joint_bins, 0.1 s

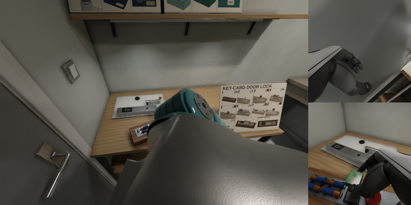R joints -45 1 75 122 84 -63 11, 138 -517 920, 50 39 -77, 56 -83 -6, 20, tips 15 22 124, 14 70 125, 7 45 63. L joints -42 -1 36 85 123 -81 -48, 117 267 790, 34 -92 -18, -94 -35 -1, 38, tips 15 -20 124, 21 -74 125, 4 -74 125. Torso joints 331. Base. Head -76 40. Camera 80 -82 1396, 19 -74 -65, -97 -25 0

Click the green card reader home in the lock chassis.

124 125 124 128 131 134 118 14 128 128 128 128 128 128 128 128 128 127 128 128 130 128 128 129 103 128 128 128 128 128 128 128 128 128 126 128 128 128 128 128
